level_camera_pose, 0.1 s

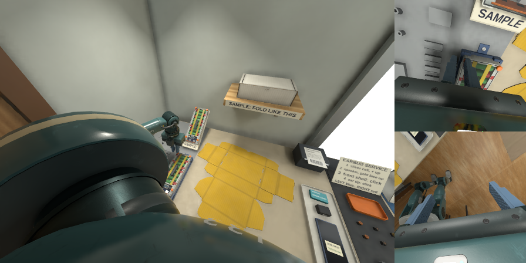R 455 211 -199, 0 100 0, 68 0 -73, 110. L -120 558 479, 0 100 0, 93 0 -37, 16. Base. Head 47 41. Camera 611, 0 66 75, 100 0 0
R614553200500600500568500427110 L470639370500600500593500463016 B500500500 E500500

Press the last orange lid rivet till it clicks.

hold
